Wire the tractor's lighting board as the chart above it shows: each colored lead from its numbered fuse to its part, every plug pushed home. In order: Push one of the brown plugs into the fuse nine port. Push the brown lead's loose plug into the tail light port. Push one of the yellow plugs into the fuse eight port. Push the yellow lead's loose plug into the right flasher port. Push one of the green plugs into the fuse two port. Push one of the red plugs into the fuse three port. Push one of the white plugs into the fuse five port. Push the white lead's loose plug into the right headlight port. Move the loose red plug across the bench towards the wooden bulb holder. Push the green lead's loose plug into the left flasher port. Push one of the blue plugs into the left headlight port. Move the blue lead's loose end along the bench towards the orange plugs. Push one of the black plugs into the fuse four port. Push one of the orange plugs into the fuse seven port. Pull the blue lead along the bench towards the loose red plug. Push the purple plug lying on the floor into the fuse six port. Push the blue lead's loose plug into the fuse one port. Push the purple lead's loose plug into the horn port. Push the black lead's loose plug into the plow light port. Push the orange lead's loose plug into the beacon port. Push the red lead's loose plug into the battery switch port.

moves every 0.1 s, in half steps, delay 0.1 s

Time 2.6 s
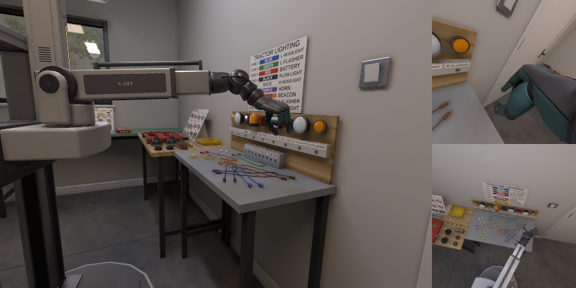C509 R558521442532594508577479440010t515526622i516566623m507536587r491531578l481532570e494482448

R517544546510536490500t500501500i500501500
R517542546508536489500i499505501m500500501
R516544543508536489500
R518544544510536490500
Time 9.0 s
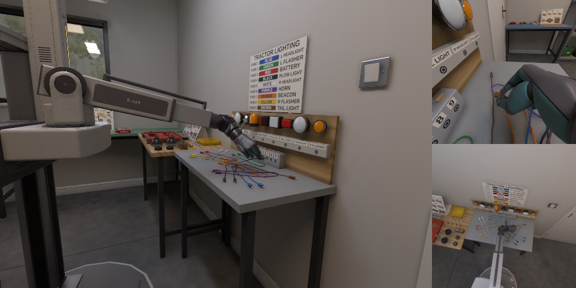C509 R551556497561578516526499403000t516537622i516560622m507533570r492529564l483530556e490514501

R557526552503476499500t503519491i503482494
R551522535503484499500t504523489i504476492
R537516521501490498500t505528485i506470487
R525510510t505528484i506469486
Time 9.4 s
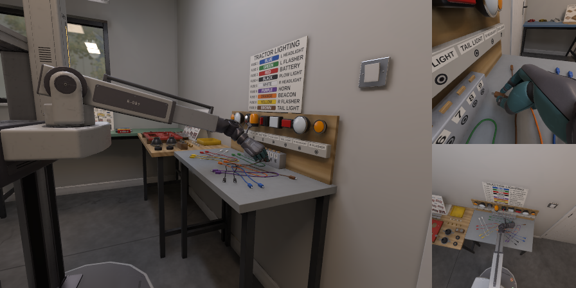C509 R562561508558577526541500409000t516539621i517560622m507533570r492529564l483530556e498519506

R515504503t504525488i504475490m500500499
R506502499t503517493i503484495r499500498l500501499
Rt502510496i501490497
Rt502510496i501491497
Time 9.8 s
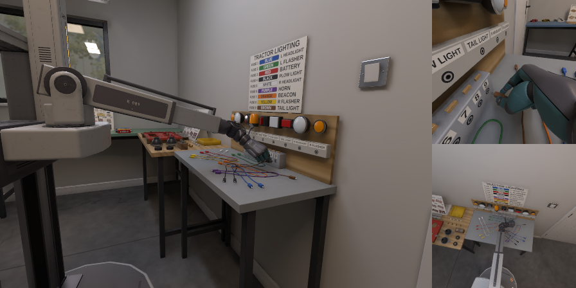C509 R564562509558577527542500409000t517539622i516560622m507533570r492529563l483531555e500521507

R504500498t502509497i501490498r500500499l501500501
R511500498t502511496i502487497
R517500500t502514494i503484495l501500502
R516500501i502485496
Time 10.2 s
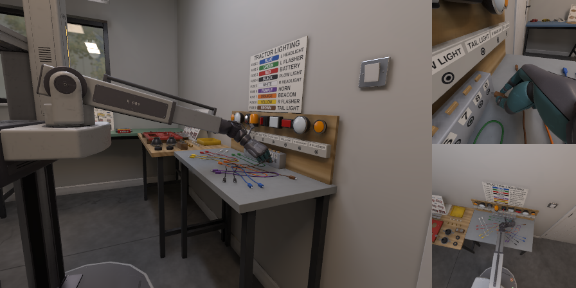C509 R565563509558577526542500409000t517538622i516560622m507533570r492529563l483531555e501521507

R513500502t501513495i501487497
R510500502t501512495i501488497
Ri502489497
R504500501t502511496i501491498
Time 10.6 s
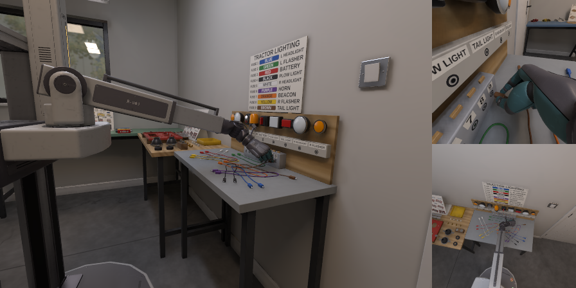C509 R568563509558577526542500409000t516538622i516559622m507533570r492529564l483531556e504521507

Rt503513495i502489497
Rt503514494i502486496
Rt503516493i503484495
Rt503518492i503482494
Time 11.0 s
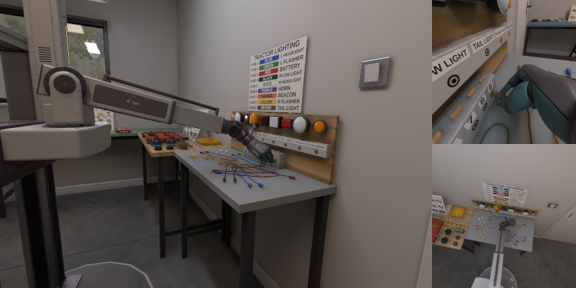C509 R568563509558577526542500409000t517538622i516560622m507533570r492529564l483531556e504521508

Rt503521490i503479492
R504500501t504523489i504477491
Rt504526487i505474490
R508502503t505530484i506470487
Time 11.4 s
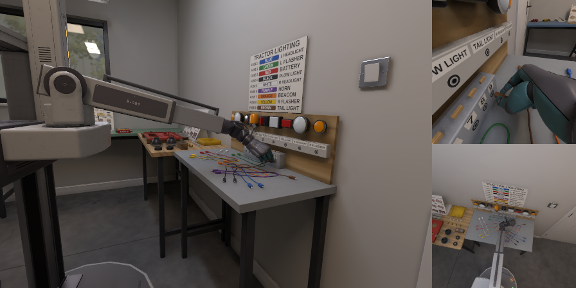C509 R568562509558577526542500409000t517539621i516560622m507533570r492529564l483531556e504521508

R511502505t505531483i506468486
R511502508t506528484i506470487
R510504510t506525487i505472489
R509504511t506523489i505475491
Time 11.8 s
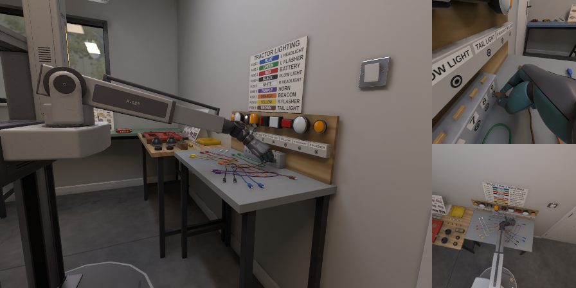C509 R568562510558577526541500409000t516540621i516560622m507533570r492529564l483531556e505521509

R510504514t505521490i504477492
R512504511t504520491i504478493
R513504506t504518492i504480493
R514504505i503480493
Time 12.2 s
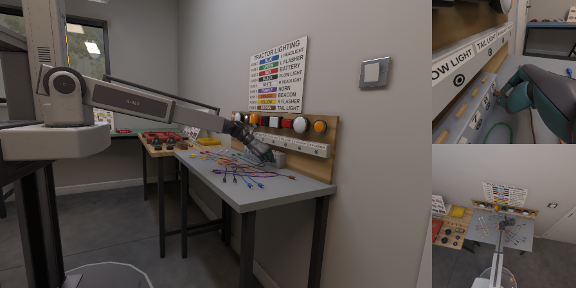C509 R569562511558577526541500409000t516539621i518560622m507533570r492529564l483531556e505521509

R515504503t505517492
hold
Rt506518492i503482494
Ri503483494
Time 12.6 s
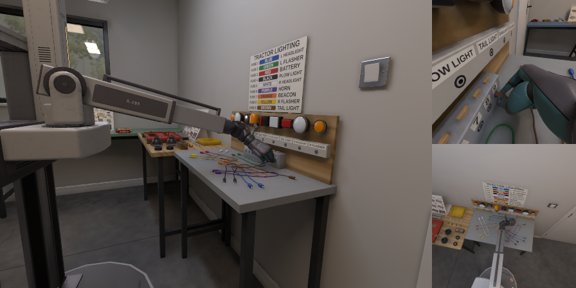C509 R570563511558577526541500409000t515538621i516559622m507533570r492529564l483531556e506521509

hold
Rt505515494i501486496r500500499
R505502503t502506498i501495499l500500501
R503502502t500499500i501500500r499500500l500500499
R503502499i501501500r499500500l501500500
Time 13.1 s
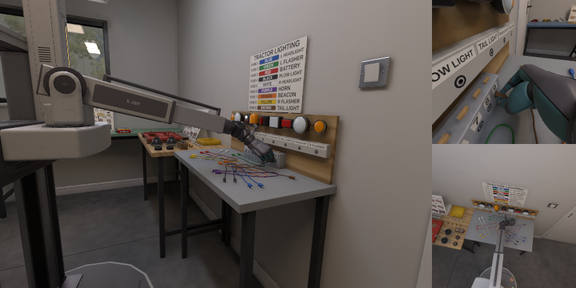C509 R570563511558577526541500409000t515538622i516560622m507533570r492529564l483531556e506521509

R502500497t500499500r500500499l501500500
R501500496t500499500i501500500r501500500
R499498494t501498500i500502501
R490488490t500494500i499505501m500500505r500500503l500499503
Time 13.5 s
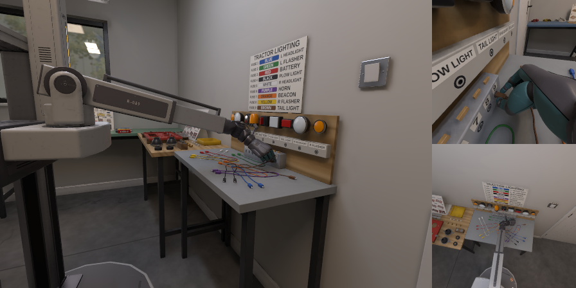C509 R570563510558577527542500409000t515536622i517562622m507533570r493529564l483531556e506521508

R479474485i498503500m499502509r499501507l500500505
R466460476500506500500m499502509r499500505l499501510
R455450464499510502500r499502509l500501506
R449444450499516502500m500501503l500500506
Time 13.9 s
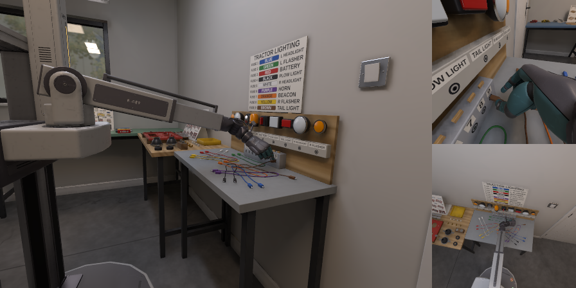C509 R565558507559577526540500408004t515530622i516565622m507534577r492529570l483531561e502516506

R451442437499522502500m500501503l500500505
R457448426499530502500m500501503r500501503l500501506
R461454419497534501500m500501503l500501502
R469462422497534501500m500501503l500501502
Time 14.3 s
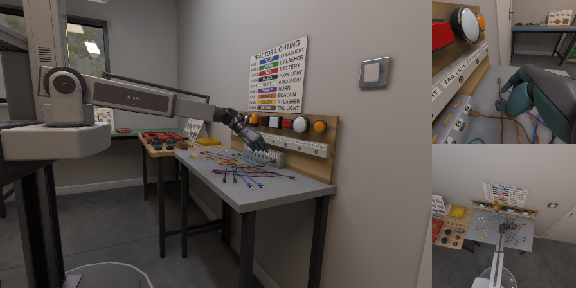C509 R554545492561578514523500403005t515530622i515565622m506535582r491531577l482531569e493504498

R476468430496532502500m500501503l500501502
R483476444496528502500
R486482461497522501500m500500502
R493488478m500500502
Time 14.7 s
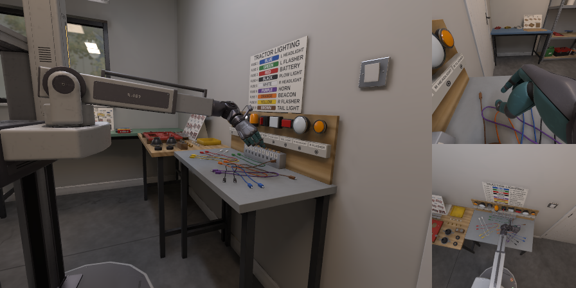C509 R549539480562578501504498400006t515530622i515565622m506536585r491531578l482532570e492500495

R498496492500504500500
hold
hold
hold
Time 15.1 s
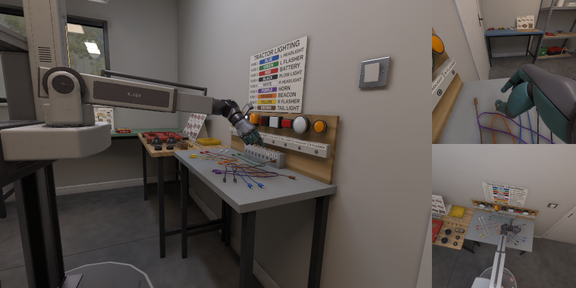C509 R548537477562578497499498400006t515530622i515565622m506536587r492531578l482532570e493499494

B503502500
B512509500
B520515500
B520514501
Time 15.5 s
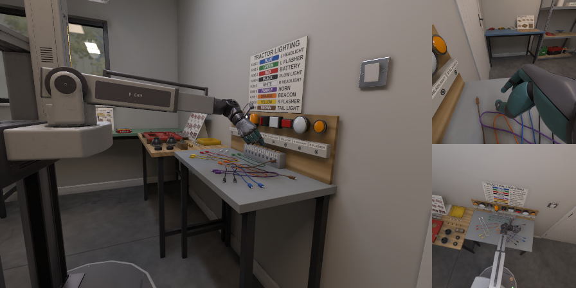C509 R550537479563578497499498400006t515530622i515565622m506536587r492531578l482532570e494499496

B511508501
hold
hold
hold
